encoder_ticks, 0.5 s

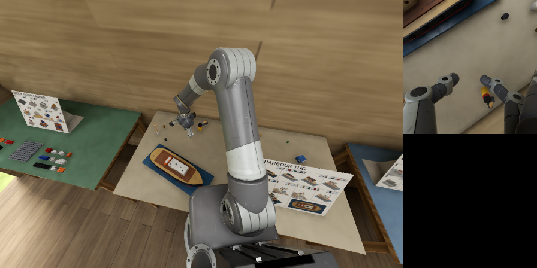R joints -5 41 18 104 -30 42 3, 580 178 153, 2 1 -100, 94 35 3, 42, tips 0 -34 176, 30 123 158, 0 32 178, -30 124 157. Torso joints 888. Base. Camera 12 148 926, 57 -7 -82, -12 -99 0
1993,2519,2249,3232,1702,2523,2081,42,0,-34,176,30,123,158,0,32,178,-30,124,157,888,0,0,2048

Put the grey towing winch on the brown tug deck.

2139,2619,2330,3088,1610,2605,1619,44,0,-35,176,30,125,156,0,33,178,-30,124,157,888,0,0,2048
